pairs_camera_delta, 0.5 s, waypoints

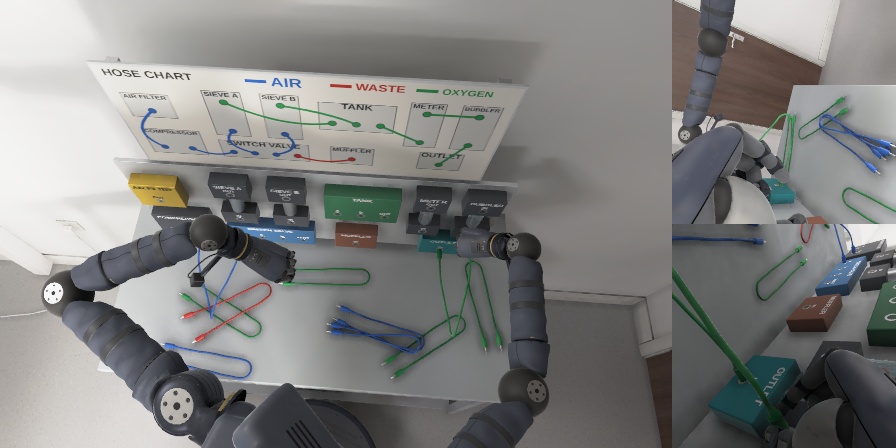R 356 54 1322, 19 -12 97, -98 7 20, 2, tips 15 35 124, 16 58 126, 7 45 63, -10 43 55, -22 42 50. L -123 99 1137, 26 7 96, -81 -53 26, 19, tips 15 -23 124, 15 -71 125, 6 -44 74, -10 -40 66, -22 -39 60. Base. Camera 1442, -1 -42 -91

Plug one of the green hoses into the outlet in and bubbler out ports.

R: position x=+0 y=-1 z=+1 grip=-2 thumb thumb_x=+1 thumb_y=+15 thumb_z=-5 index index_x=+2 index_y=-14 index_z=-5 middle middle_x=+0 middle_y=+0 middle_z=+0 ring ring_x=-1 ring_y=+0 ring_z=+0 little little_x=+0 little_y=+0 little_z=+0 | L: position x=+0 y=+0 z=+0 grip=-1 thumb thumb_x=+1 thumb_y=+1 thumb_z=+0 index index_x=+0 index_y=+0 index_z=+0 middle middle_x=+0 middle_y=+0 middle_z=+0 ring ring_x=+0 ring_y=+0 ring_z=+0 little little_x=+0 little_y=+0 little_z=+0 | base forward=+0 left=+0 turn_left=+0.0
